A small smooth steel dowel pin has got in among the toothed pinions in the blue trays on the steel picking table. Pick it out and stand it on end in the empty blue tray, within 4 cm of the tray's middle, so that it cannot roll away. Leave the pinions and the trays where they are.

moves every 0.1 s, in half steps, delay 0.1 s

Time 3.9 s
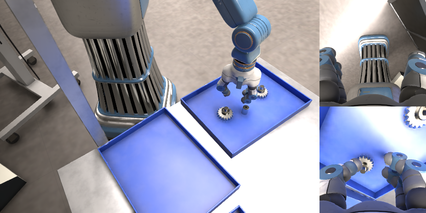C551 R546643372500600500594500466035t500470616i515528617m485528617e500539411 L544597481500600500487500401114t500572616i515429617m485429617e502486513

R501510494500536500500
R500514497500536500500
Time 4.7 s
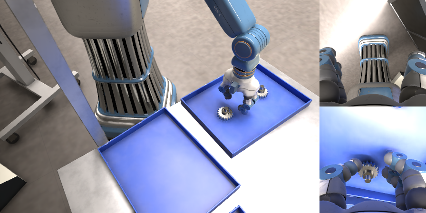C551 R546649371500600500574500432034t500470616i515527617m485528617e499548412 L544597481500600500487500401114t500572616i515429617m485429617e502486513

R497516500
R499516498i500502501
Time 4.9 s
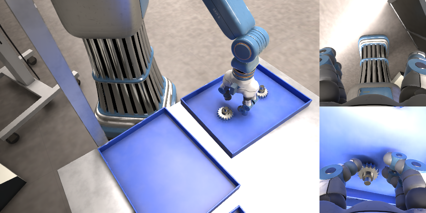C551 R546651371500600500574500432034t500470616i516527617m484527617e499550412 L544597481500600500487500401114t500572616i515429617m485429617e502486513

R498514501
R497516503i498503500m502501500
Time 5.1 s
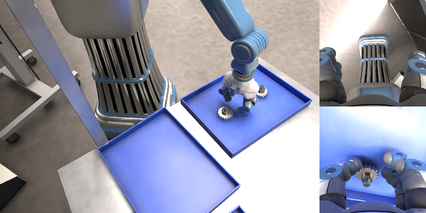C551 R547651371501600499574499433034t500470616i517527617m483527617e499551412 L544597482500600500487500401114t500572616i515429617m485429617e502486513

R498516501
Ri497502500m503501500
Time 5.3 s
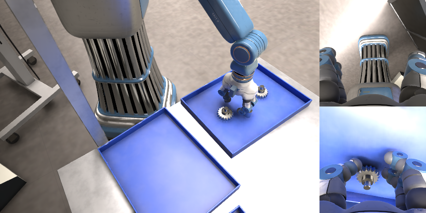C551 R546653372500600499574499432035t500470616i516528617m484527617e498553412 L544597481500600500487500401114t500572616i515429617m485429617e502486513

Rm502501500
Ri499500500m500501500
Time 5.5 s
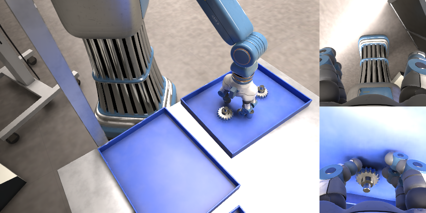C551 R546654371500600500574500433035t500470616i515529617m485528617e498554412 L544597481500600500487500401114t500572616i515429617m485429617e502486513

R500500500i500499500m499500500
Ri501499500
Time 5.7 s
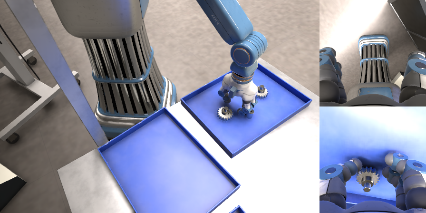C551 R546654371500600500574500433036t500470616i514529617m485528617e498554412 L544597481500600500487500401114t500572616i515429617m485429617e502486513

hold
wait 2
R500490500
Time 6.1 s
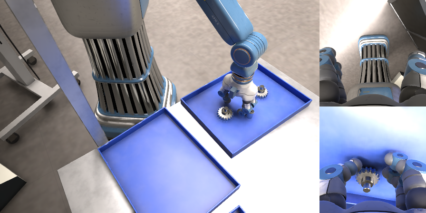C551 R546654371500600500574500433035t500470616i515528617m485528617e497555412 L544597481500600500487500401114t500572616i515429617m485429617e502486513

R498482501
R498476501
